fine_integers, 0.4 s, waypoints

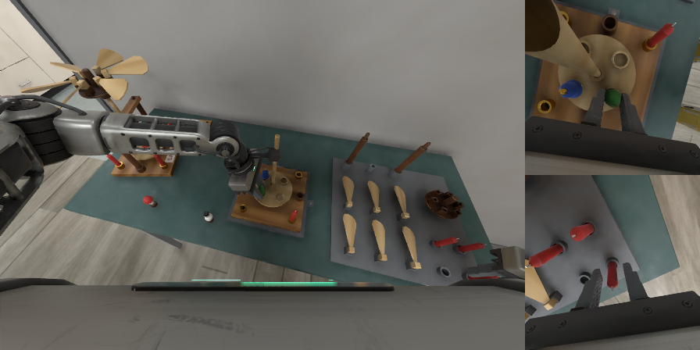R 134 -530 852, -1 0 -100, -51 -86 0, 34. L 352 8 877, -7 -34 -94, -98 22 -1, 24. Base. Head 0 57. Camera 110 0 1333, 55 0 -84, 0 -100 0
13361,-52957,85240,30303,-8227,-85,3393,35237,772,87692,17835,-22295,3253,2404,0,0,0,13,9939

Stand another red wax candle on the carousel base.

13353,-52951,85420,30376,-8070,-73,893,35239,784,87725,17763,-22306,3119,3504,-15,-6,1,16,9932
